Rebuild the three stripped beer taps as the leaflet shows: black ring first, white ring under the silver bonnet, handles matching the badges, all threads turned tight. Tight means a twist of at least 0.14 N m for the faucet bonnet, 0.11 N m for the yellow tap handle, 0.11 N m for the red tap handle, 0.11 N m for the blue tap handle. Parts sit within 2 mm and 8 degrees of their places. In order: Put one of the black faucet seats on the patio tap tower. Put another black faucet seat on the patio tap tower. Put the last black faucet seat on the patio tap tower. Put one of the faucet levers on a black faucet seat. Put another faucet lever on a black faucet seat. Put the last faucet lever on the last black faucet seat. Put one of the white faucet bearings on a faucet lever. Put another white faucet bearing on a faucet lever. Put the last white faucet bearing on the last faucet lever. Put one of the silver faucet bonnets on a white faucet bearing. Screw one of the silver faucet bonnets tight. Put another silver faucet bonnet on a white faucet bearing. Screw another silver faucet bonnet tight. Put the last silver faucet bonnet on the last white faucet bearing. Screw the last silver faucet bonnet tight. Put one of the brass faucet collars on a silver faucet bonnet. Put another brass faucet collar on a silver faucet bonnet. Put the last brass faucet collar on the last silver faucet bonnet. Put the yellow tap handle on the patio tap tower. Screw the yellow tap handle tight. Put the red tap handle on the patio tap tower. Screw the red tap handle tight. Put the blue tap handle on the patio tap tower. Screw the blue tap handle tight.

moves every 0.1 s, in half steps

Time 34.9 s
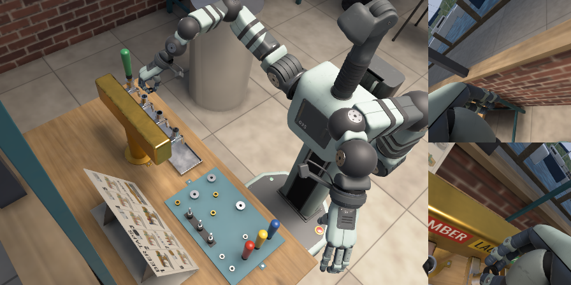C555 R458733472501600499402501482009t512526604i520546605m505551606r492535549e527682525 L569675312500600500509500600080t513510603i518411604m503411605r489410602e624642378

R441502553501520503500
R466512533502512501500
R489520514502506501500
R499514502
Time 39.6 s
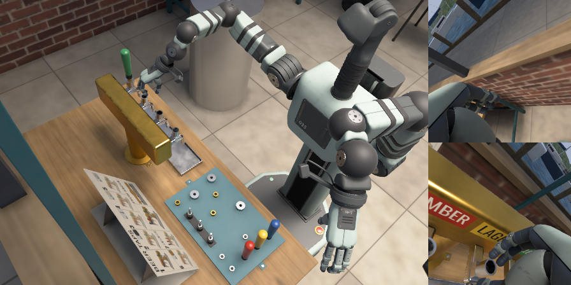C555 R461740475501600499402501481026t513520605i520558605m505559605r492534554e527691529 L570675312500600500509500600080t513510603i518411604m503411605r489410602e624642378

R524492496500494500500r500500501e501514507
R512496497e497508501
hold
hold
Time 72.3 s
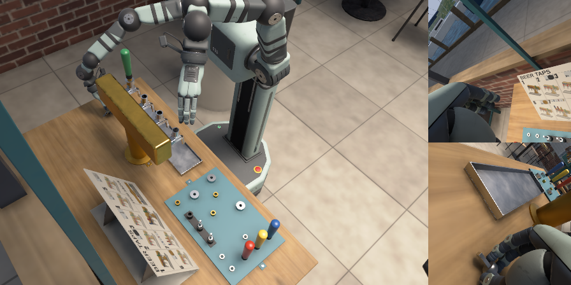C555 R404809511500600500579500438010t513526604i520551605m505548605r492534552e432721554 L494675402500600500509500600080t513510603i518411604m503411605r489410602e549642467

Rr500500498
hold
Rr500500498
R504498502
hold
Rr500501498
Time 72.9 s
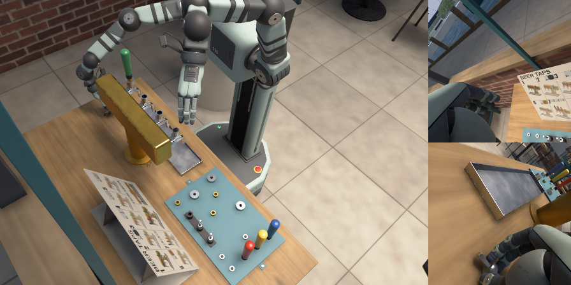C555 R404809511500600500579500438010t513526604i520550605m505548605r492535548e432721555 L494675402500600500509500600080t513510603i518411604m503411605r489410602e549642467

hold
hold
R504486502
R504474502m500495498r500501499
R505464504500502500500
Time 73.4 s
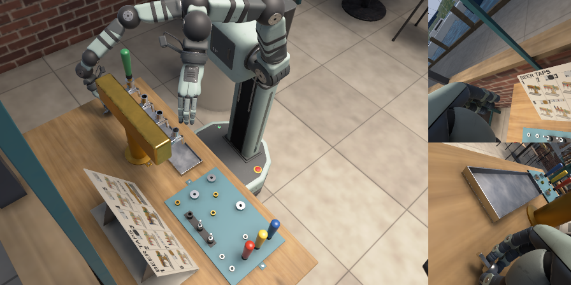C555 R404806512500600500579500438010t513526604i520550605m505548605r492536547e432719556 L494675402500600500509500600080t513510603i518411604m503411605r489410602e549642467

R506458510500504500500
R507452526500510500500
R511448541500516500500
R518446551501522498500
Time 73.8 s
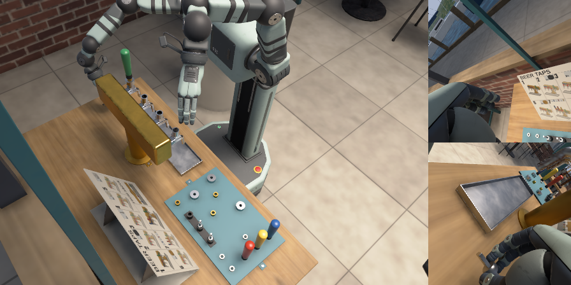C555 R406795518500600499572500431010t513526604i520550605m505548605r492536547e430709567 L494675402500600500509500600080t513510603i518411604m503411605r489410602e549642467

R520448554501524498500
R525452554498526499500
R528456552496526498500t499510497
R532464549497528496500
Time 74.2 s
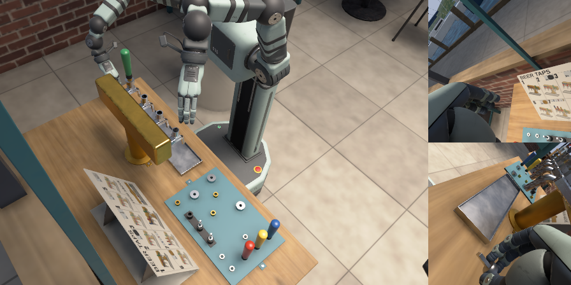C555 R411786529501600498557497418010t513526604i520550605m505548605r492536547e433703590 L494675403500600500509500600080t513510603i518411604m503411605r489410602e549642467

R535470546497528496500e531510591
R534472543496528498500t500510497
R534472543496528498500
R537470543495528497500t500511497i498493498
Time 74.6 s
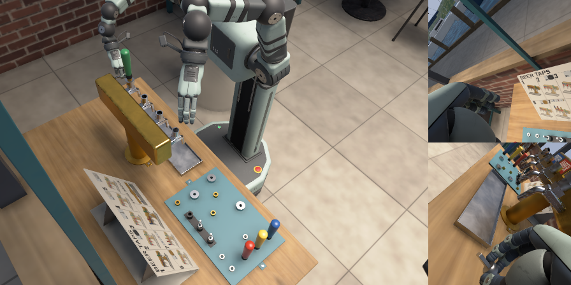C555 R419780539502600495538494408010t512526604i520550605m505548605r492536547e442706610 L494675403500600500509500600080t513510603i518411604m503411605r489410602e549642467

R537472543495528497500t500510497i499494498
R537472543495528497500t501512497i499493498m500494498
R537472543496528498500t501514496i499492497m500493497
R535472542496528498500t501512496i498493497m500494497
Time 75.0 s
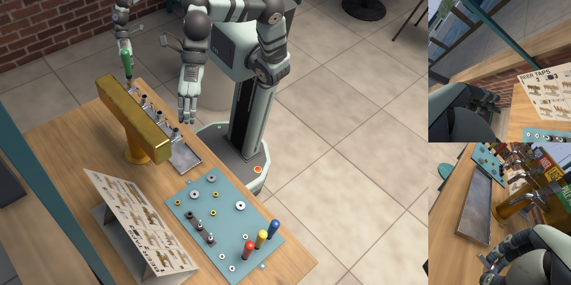C555 R427774548503599490516490402010t512526604i520550605m505548606r492536547e456713626 L494675403500600500509500600080t513510603i518411604m503411605r489410602e549642467

R535472542494528499500t501514495m500493496
R535472542494528499500t501515495i498492497m500492496
R534476539496524500500m500493497
R525482530498518499500
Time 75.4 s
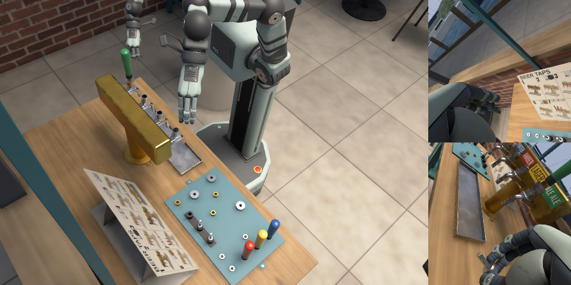C555 R434769556500599486497486401010t513526604i520550605m505548605r492536547e473724636 L494675403500600500509500600080t513510603i518411604m503411605r489410602e549642467

R516488517498512499500
R508494506500506500500t501510497i499494498m500495498
hold
hold
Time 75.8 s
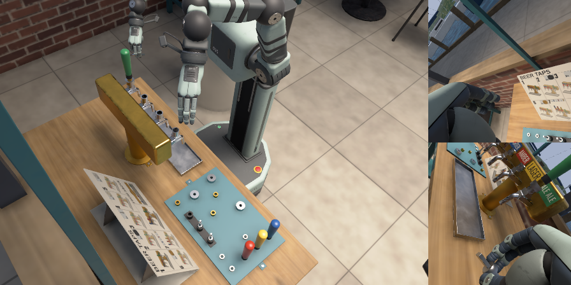C555 R435768558500599486493486401010t513526604i520550605m506548606r492536547e477727637 L494675402500600500509500600080t513510603i518411604m503411605r489410602e549642467

hold
hold
B500505500
B499512500
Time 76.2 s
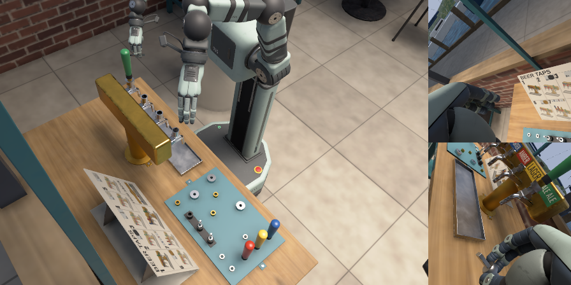C555 R436768557501599485493485401010t513526604i520550605m506548606r492536547e477726637 L494675402501600500510500600080t513510603i518411604m503411605r489410602e550642466

B499521500
B499530501
B498539501
B498546500
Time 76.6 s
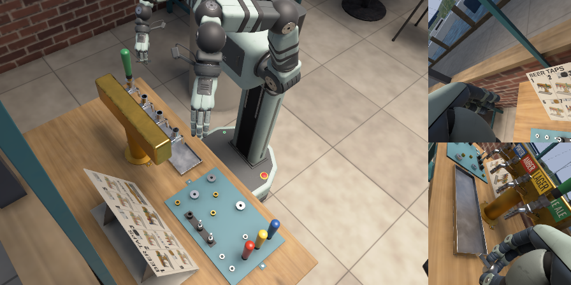C555 R445768545500599486493486401010t513526604i520550605m506548606r492536547e485726627 L504675390500600500509500600080t513510603i518411604m503411605r489410602e558642456

B498552500
R502498501 B497557501
B497561501
B497564500
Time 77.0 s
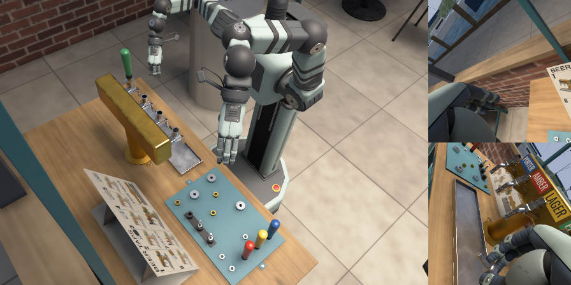C555 R461768525500599485493486401010t513526604i520550605m506548606r492536547e500726608 L521675370500600500509500600080t513510603i518411604m503411605r489410602e573642437

B497567500
B497569501
B497569501
B497568501
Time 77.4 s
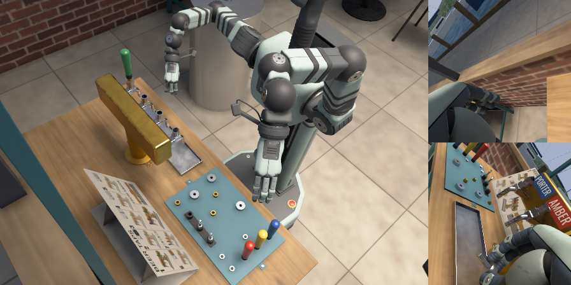C555 R480768501500599486493486401010t513526604i520550605m506548606r492536547e519726584 L540676346500600500509500600080t513510603i518411604m503411605r489410602e592642414

B497565501
B497562501
B497558500
B497552500
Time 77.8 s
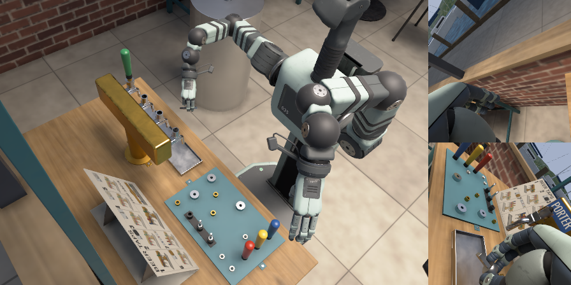C555 R497768481500599486494486401010t513526604i520550605m506548606r492536547e537726563 L558676326500600500509500600080t513510603i518411604m503411605r489410602e610642393

B498545501
B498539501
B499531500
B499523500
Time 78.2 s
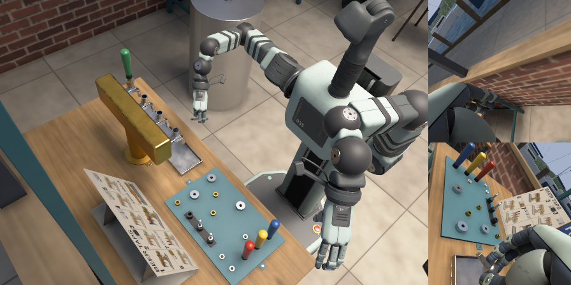C555 R508767468500599486494486401010t513526604i520550605m506548606r492536547e548726549 L568676313500600500509500600080t513510603i518411604m503411605r489410602e621642379

B500514500
hold
hold
hold
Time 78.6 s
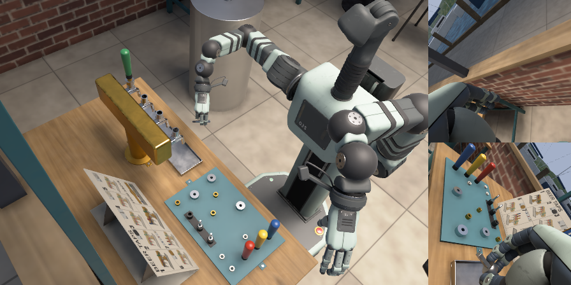C555 R509768466500599486494486401010t513526604i520550605m506548606r492536547e550726546 L569675312500600500509500600080t513510603i518411604m503411605r489410602e623642376

hold
hold
hold
R508500488
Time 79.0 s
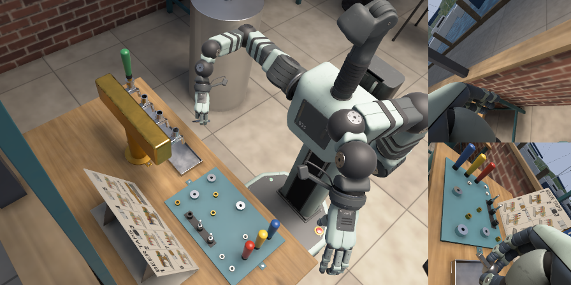C555 R509768466500599486494486401010t513526604i520550605m506548606r492536547e550726546 L569675312500600500509500600080t513510603i518411604m503411605r489410602e623642376

R514504476502502501500
R525508457
R535512437503504499500
R541514420504506500500
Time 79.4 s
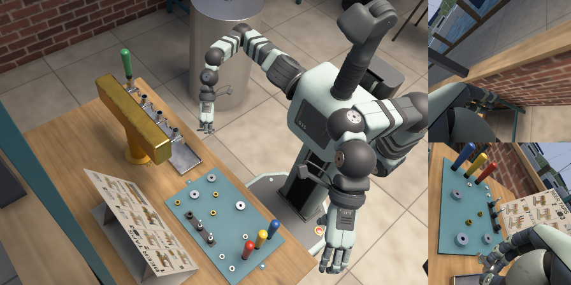C555 R514770455501599488491488401010t513526604i520550605m506548606r492536547e545724545 L569675312500600500509500600080t513510603i518411604m503411605r489410602e623642376

R545516413504506500500t501511497
R544518410504506500500t501513496i499493498m499493497
R541520411504506500500t501515495i499492497
R541522411502508501500
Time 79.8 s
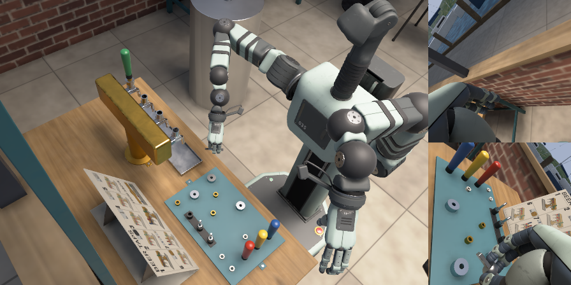C555 R523775435500600492487492401010t513526604i520550605m505547606r492536547e526711532 L569675312500600500509500600080t513510603i518411604m503411605r489410602e623642376

R540522408502508501500t501516495i498491497m500492496
R536524407504508500500
R534526407504508500500
R532526407503508499500
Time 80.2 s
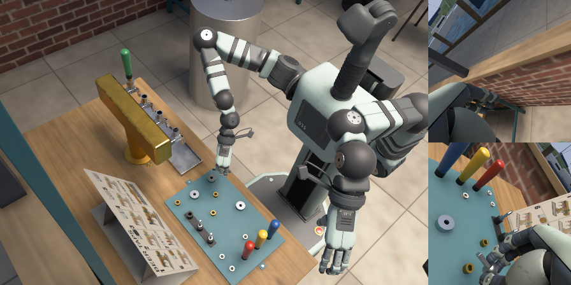C555 R529781415500600496480496402010t513526604i520550605m506547606r492536547e508699501 L569676311500600500509500600080t513510603i518411604m503411605r489410602e623642377

R530526406503510499500e476496348
R529528408502510501500e493502354
R528528407502510501500e508506359
R528528407503508499500e520512372
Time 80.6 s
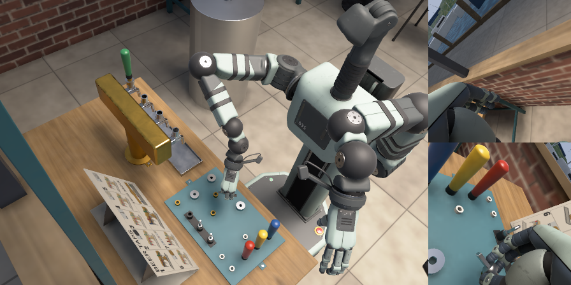C555 R535787394500600499473499404010t513526604i520550605m506547606r492536547e506698468 L569675311500600500509500600080t513510603i518411604m503411605r489410602e624642377

R527530408503508499500e527522384
R522534422502508501500
R519542438500506500500
R513548460500504500500
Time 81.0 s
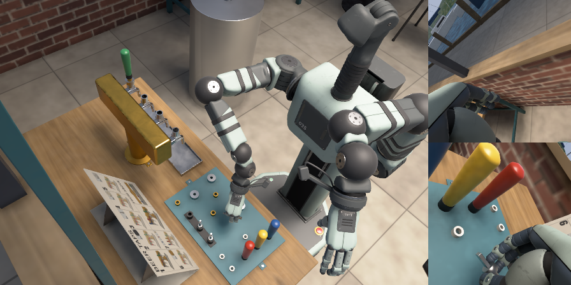C555 R539796378501600500468501405010t513526604i520550605m506547606r492536547e511704447 L569676311500600500509500600080t513510603i518411604m503411605r489410602e624641376

R507550477500504500500
R503544490500502500500t501513496i499492497m499494497
R502534496t500511497i499493498m499495498
R501524503
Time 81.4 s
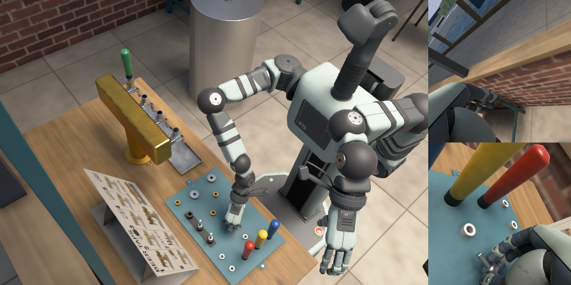C555 R539805376501600501467501406010t513526604i520550605m505547606r492536547e514711442 L569675311500600500509500600080t513510603i518411604m503411605r489410602e624641376

R503516504m500495498
R502508501
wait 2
R501498503
hold
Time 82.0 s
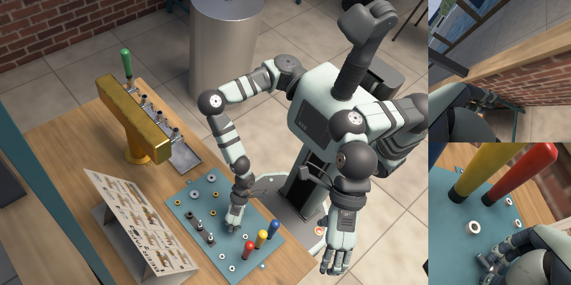C555 R539807376501600501467501406010t513526604i520550605m505548606r492536547e514713441 L569675311500600500509500600080t513510603i518411604m503411605r489410602e624641376

hold
R499498502
R498498504
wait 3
R500500500t501506499i499497499m500497499
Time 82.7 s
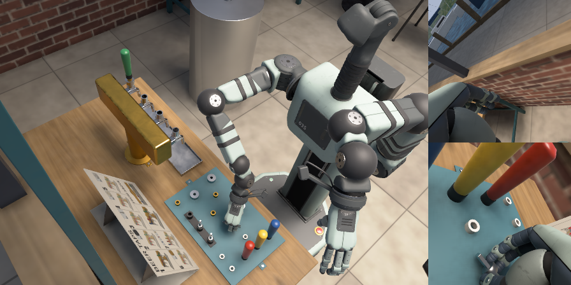C555 R539807376501600501467501406010t513526604i520550605m505548606r492536547e514713442 L569676311500600500509500600080t513510603i518411604m503411605r489410602e624641376

Rt500501500i500499500m500499500
R501500503t500499500i500501500m500501500
hold
Rt500499500i500501500m500501500
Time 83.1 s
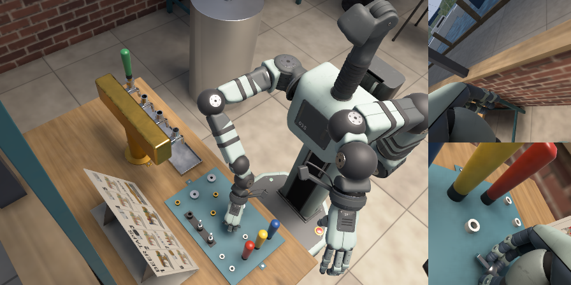C555 R539807376501600501467501406013t513524605i520551605m505549606r492536547e514713442 L569676311500600500509500600080t513510603i518411604m503411605r489410602e624641376

Ri500501500m500502500
R502498501499500497500t500495500i500506500m500506500
R499498502497500492500t500493500i500508500m500512499r500499504
R498498504494500484500t500495500m500509499
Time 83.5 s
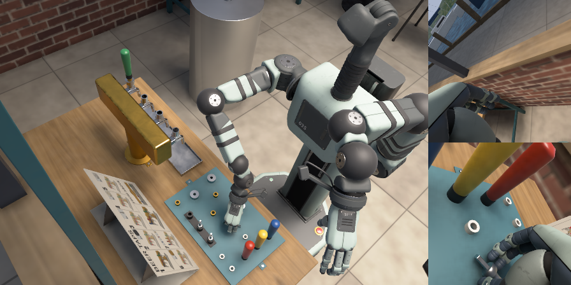C555 R539807376504600500467501406023t512520605i520556605m505555606r492536548e513713443 L569676311500600500509500600080t513510603i518411604m503411605r489410602e624641376

R498496504493498477500t500498500r500500505e477514542
R498494504492498471500t500501500r500499505
R496494503488498470500
R496498505489498468500i499500500r500499503
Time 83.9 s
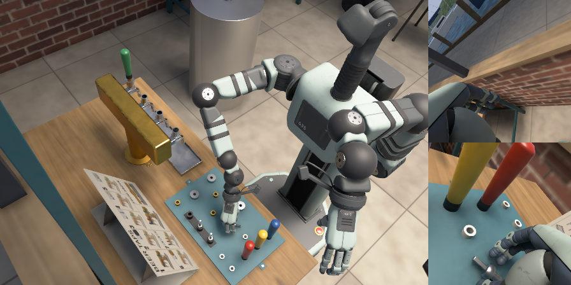C555 R539806376523597493468501405028t512519605i521560606m505560605r492534554e509716453 L569675311500600500509500600080t513510603i518411604m503411605r489410602e624642377

R496500505489500468500
R496498503489500468500
R499500502489500468500
R497502501491500469500
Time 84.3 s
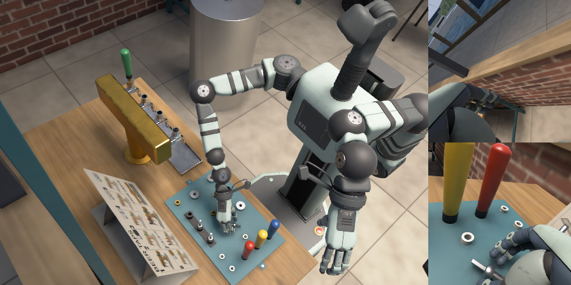C555 R539806377546588485469500405028t513519605i520560606m505560605r492534555e507721461 L569675311500600500509500600080t513510603i518411604m503411605r489410602e624642377

R496502503491500469500
R496502503490500471500
R498502504493500474500
R499502502495500482500
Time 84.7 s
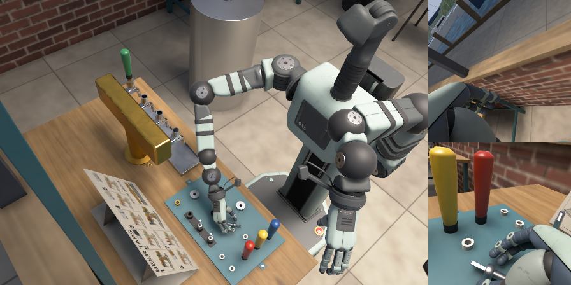C555 R538806377562576480469500405028t513519605i520560606m505560605r492534555e507728465 L569675311500600500509500600080t513510603i518411604m503411605r489410602e624642377

R500500500496500489500
R502500501
hold
hold
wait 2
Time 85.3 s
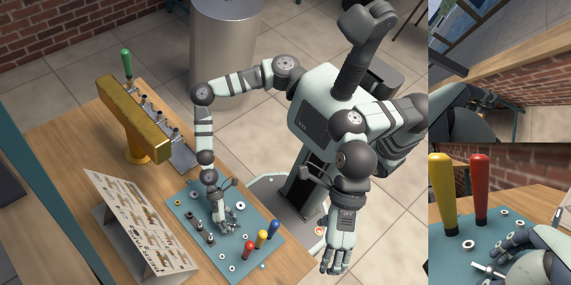C555 R538806377567571478469500405028t513519605i520560606m505560605r492534555e507729466 L569675311500600500509500600080t513510603i518411604m503411605r489410602e624642377

R503500499
hold
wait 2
Rt500504500i500496500m500497501
Rt500506500i500494500m500496501
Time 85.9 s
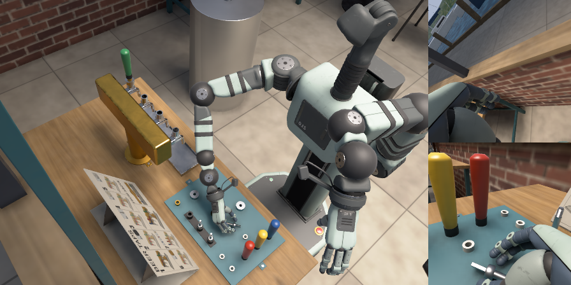C555 R538806377567571478469500405027t513520605i520559606m505559605r492534555e507729466 L569675311500600500509500600080t513510603i518411604m503411605r489410602e624642377

Rt500506500i500494500m500495500
Rt500505500i500494500m500494500
Rt500505500i500494500m500494500
Rt500505500i500494500m500494500
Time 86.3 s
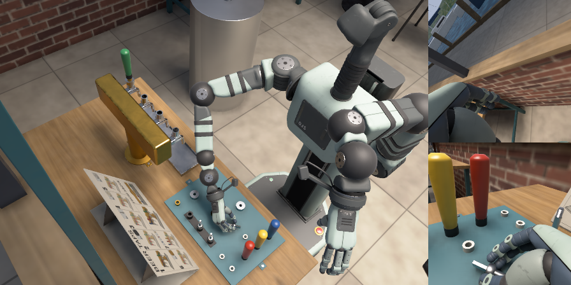C555 R538806377567571478469500405013t513526605i520551606m505553606r492534555e507729466 L569675311500600500509500600080t513510603i518411604m503411605r489410602e624642377

Rt500502499i500497499m500499499
Rt500507497i500497498m500497498r500500499
Rt501514495i499495498m499494497r500500497
Rt501513496
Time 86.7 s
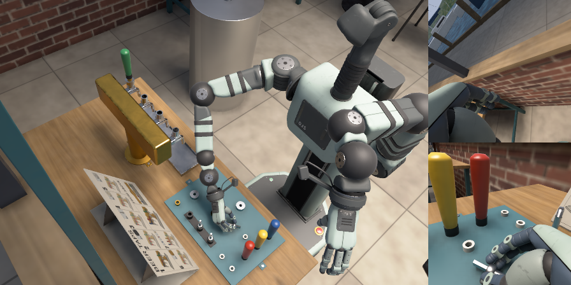C555 R538807377567571478469500405010t513528604i520549605m505552605r492534554e507729466 L569675311500600500509500600080t513510603i518411604m503411605r489410602e624642377

Rt501511497
Rt501512496i499495498m500492497r500500498
Rt501513495i499494497r500500498
Rt501515494i499493497m500491496r500500498
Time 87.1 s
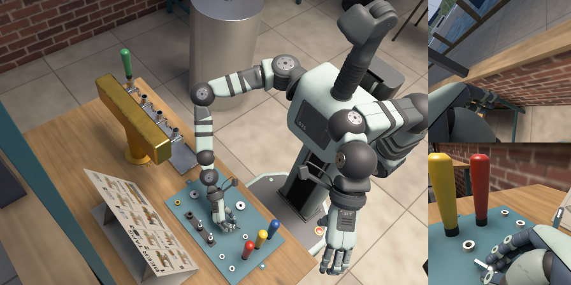C555 R538806377567571478469500405008t514530604i520548605m505552605r492534551e507729466 L569675311500600500509500600080t513510603i518411604m503411605r489410602e624642377

Rt500514495r500500498
R502492501r500500498
R502480501i498494498r500500498
R500466500t499508497i499499500m500493497r500501498
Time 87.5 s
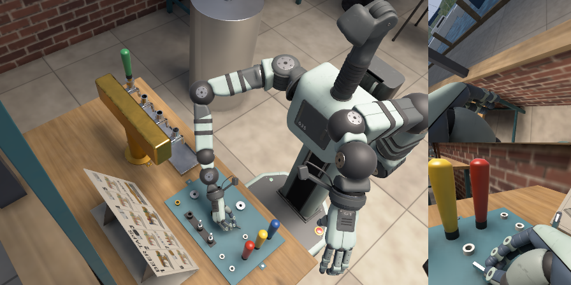C555 R538804377567571478469500405000t513537602i519544603m505547603r492534549e507728466 L569675311500600500509500600080t513510603i518411604m503411605r489410602e624642377

R500456500t500501500i500502501m500498500
R496448500501496507500
R490444502504492515500t501501500i500498500m500501501r499501499e493452501
R489452504506490516500t500496502i501501501m500500501r500499508
